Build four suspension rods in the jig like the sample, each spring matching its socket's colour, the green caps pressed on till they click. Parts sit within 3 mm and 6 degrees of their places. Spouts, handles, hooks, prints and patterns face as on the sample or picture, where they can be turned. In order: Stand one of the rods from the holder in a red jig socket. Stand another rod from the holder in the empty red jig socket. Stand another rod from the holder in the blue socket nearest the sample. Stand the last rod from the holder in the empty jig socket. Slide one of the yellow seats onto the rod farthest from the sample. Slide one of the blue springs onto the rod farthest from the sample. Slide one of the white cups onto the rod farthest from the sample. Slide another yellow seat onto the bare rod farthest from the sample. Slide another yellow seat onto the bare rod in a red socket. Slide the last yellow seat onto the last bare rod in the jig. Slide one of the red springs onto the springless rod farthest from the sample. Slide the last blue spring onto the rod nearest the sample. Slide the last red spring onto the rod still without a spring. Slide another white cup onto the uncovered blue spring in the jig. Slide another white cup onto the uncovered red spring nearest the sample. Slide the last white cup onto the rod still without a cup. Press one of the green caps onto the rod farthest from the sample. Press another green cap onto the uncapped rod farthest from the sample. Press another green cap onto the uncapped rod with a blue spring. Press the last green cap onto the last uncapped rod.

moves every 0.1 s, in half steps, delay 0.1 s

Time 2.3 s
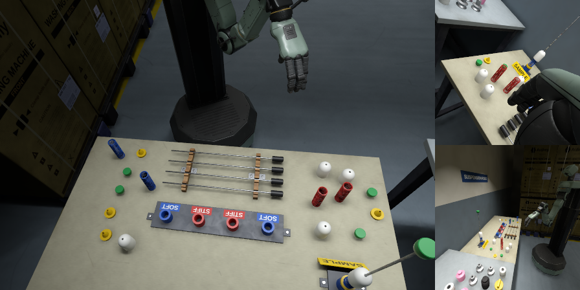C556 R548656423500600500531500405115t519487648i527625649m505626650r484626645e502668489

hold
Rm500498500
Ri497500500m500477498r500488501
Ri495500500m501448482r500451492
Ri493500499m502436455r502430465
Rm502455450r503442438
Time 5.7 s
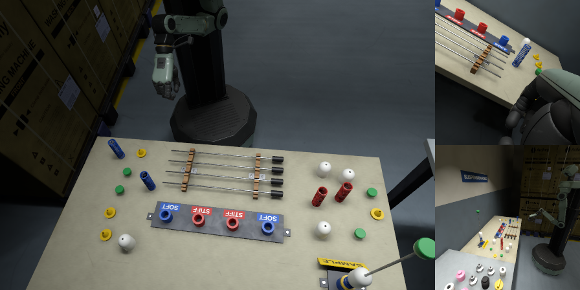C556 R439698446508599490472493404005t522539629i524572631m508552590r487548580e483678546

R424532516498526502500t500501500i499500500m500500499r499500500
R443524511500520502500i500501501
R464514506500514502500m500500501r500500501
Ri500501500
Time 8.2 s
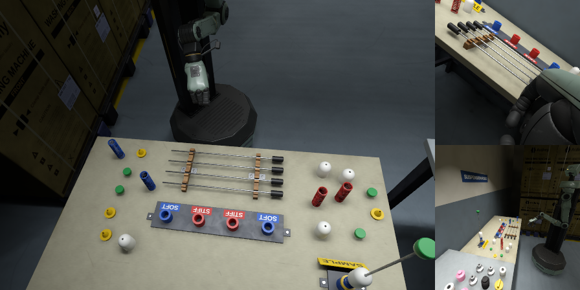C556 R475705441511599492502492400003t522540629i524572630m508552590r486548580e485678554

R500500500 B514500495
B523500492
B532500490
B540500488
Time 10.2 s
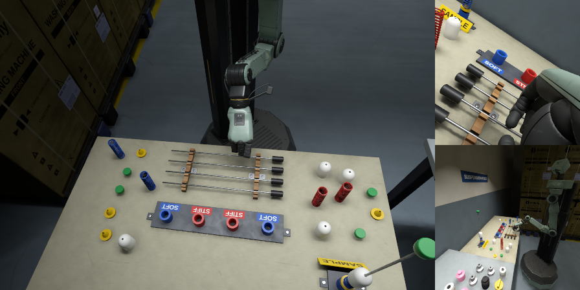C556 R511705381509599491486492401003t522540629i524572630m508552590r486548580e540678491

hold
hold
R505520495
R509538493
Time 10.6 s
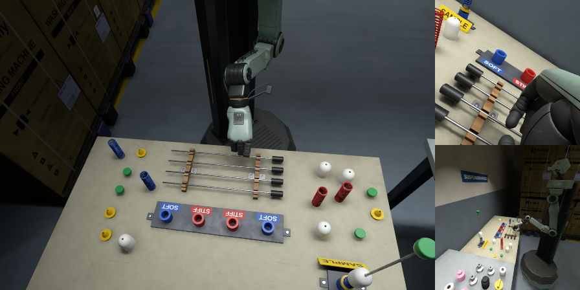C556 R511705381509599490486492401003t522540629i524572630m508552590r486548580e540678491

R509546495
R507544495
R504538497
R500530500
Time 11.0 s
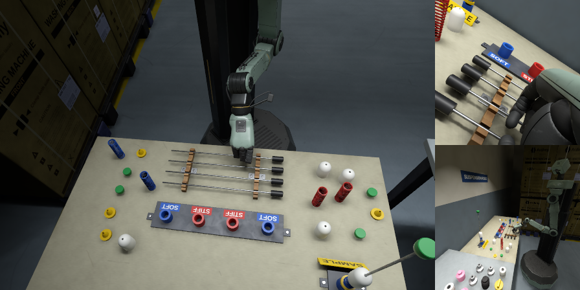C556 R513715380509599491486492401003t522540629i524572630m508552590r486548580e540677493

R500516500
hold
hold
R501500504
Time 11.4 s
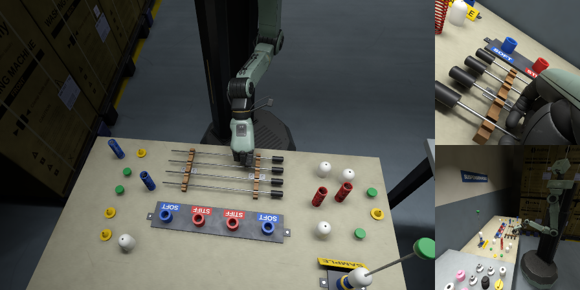C556 R513718380509599491486492401003t522540629i524572630m508552590r486548580e540677494

hold
R500500502
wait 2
Rt500504500i500497500
Rt500505500i500495500
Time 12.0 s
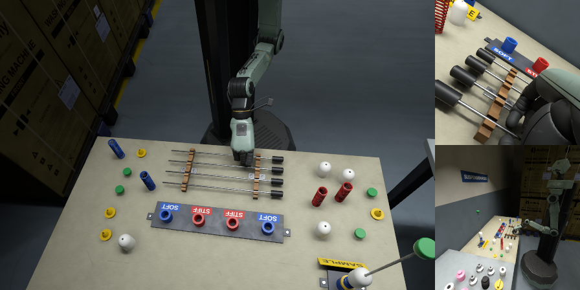C556 R513718380509599490486492401003t522540629i524572630m508552590r486548580e540677494

Rt500505500
Rt500504500i501495500
Rt500503500i501495500
Rt500499500i500499500
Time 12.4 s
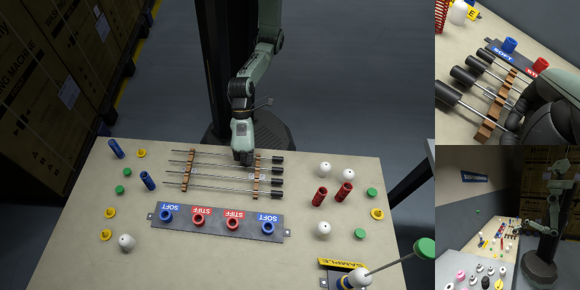C556 R513718380509599490486492401000t522546629i525567631m508552590r486548580e540677494

Rt501506496i501495496m500500498r500500498
Rt502513492i502488492m500499496r500500496
Rt503518488i504484489
Rt502516491i503485491m500500496r500500496
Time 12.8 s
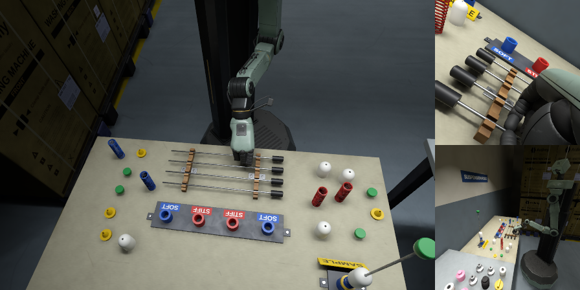C556 R513718380509599490486492401000t523548627i525564629m508552587r486548577e540677494

Rm500500496r500500497
Rt502516491i503485491m500500496r500501497
Rm500500496r500501497
Rm500500496r500501497
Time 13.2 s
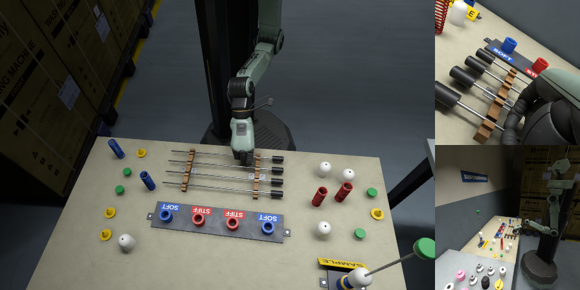C556 R513718380509599490486492401000t523548627i526564629m508552582r486549573e540677494

hold
R500490502m500501497r500501497
R500470502
R497454494501502506500
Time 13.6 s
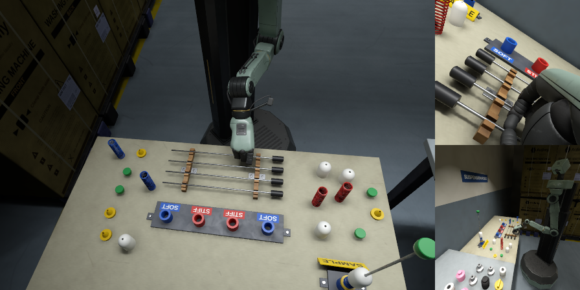C556 R513716380509599491486492401000t523549628i526564630m508553578r486550569e540677494

R492448485502502514500i503484490m500501498r500501499
R484448476505500521500
R477448467507500529500
R474448464508502535500
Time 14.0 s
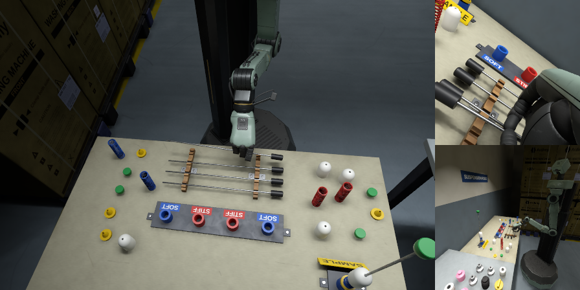C556 R510705377496600493486493401000t523548628i525564630m508554576r486551568e535679487

R474448462508502537500
R474450462508502535500
R472452462508502535500
R471458458508500537500
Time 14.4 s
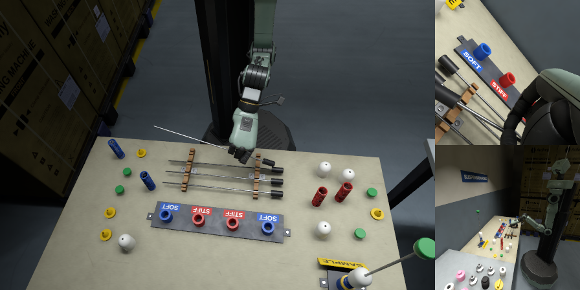C556 R503695369472596498486494401000t523548628i525564630m508554575r486551568e531680476

R468466452510500537500
R465474447508500535500
R465480445508500535500
R465482445506500538500
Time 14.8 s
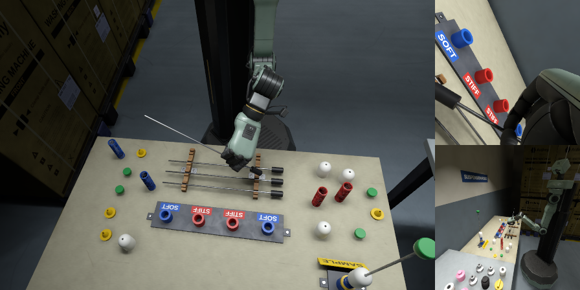C556 R494686358444583505487497401000t523548628i525564630m508554575r486551568e529679458

R465482445506500538500
R463484445506500538500
R463486445504498538500
R463486447504498538500
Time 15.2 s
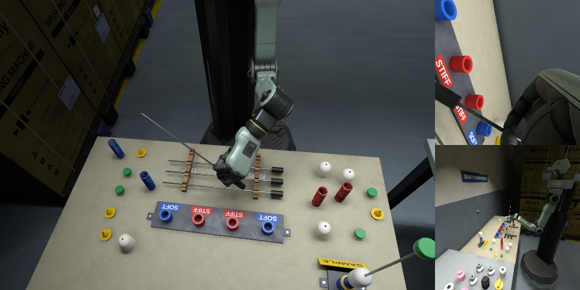C556 R484681345423563509487499401000t523548628i525564630m508554575r486551568e530678447

R463488447506500536500
R461490447506500536500
R461490447504498538500
R461494447504498538500
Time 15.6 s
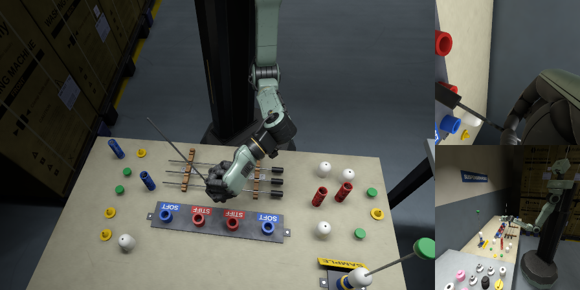C556 R475677333408538512487500401000t523548628i525564630m508554575r486551568e530675438

R461498447506498536500
R467504455505498530500
R475514470503498520500
R485516484502498512500
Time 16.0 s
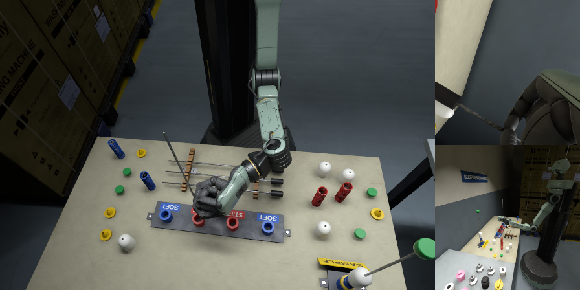C556 R468676323402514513487500401000t523548628i525564630m508554575r486551568e529672430

hold
hold
hold
hold
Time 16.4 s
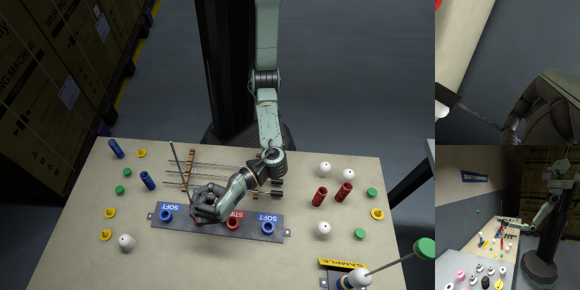C556 R467677321401510512487500401000t523548628i525564630m508554575r486551568e529672430

hold
R498510502499500496500
R499518504499500494500
R499522504
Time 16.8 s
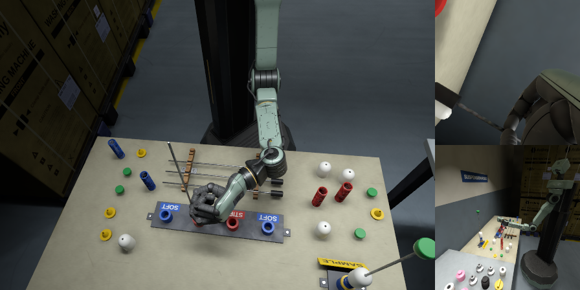C556 R466679322402513512487500401000t523548628i525564630m508554575r486551568e529672431

R500526502
R500528500
R500528500
R500528500
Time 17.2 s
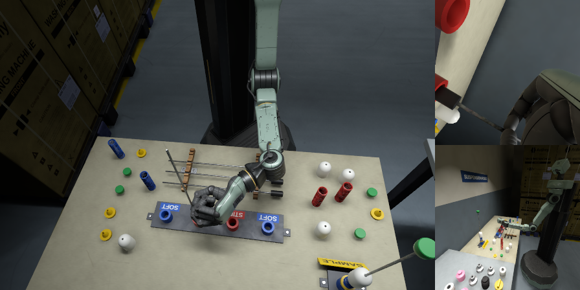C556 R466685322402513512488500401000t522548628i525564630m508554575r486551568e529672431

R500526500
R500516500
hold
hold
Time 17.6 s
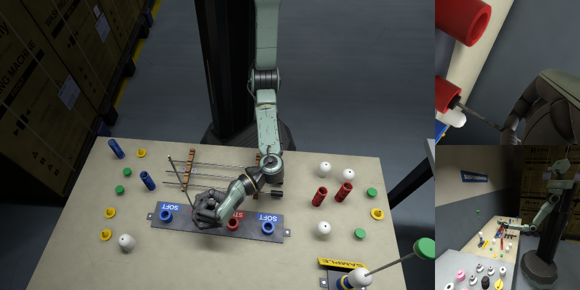C556 R466689322402513512488500401000t522548628i525564630m508554575r486551568e529672431

R500500500500502500500t502512493i502488492
Rt501504498i501496498
R500500500500504500500t499500500i499500500
R502502500t499499500i497501500
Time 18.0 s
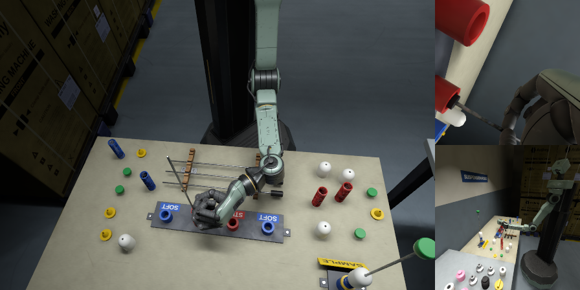C556 R466689322402513514486500401000t523548628i526564630m508554575r486551568e529672430

R502500498500504500500
Rt500498500i499501500
R500498500500504500500t500496500i500503500
R504500499t500494500i499506500m500499504r500499503
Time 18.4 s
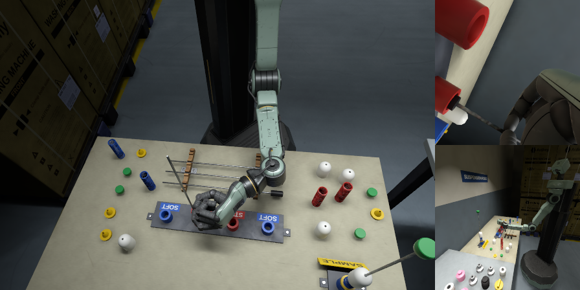C556 R466689322402513517483500401000t522546628i525566630m508554575r486551568e529671428

R524500496500502500500m500499507r500498507
R544500495500502498500m500500507r501497508
R547500501499500492500i500502500m500500507r500499507
R538500508498498484500i500501500m500500503r500499505
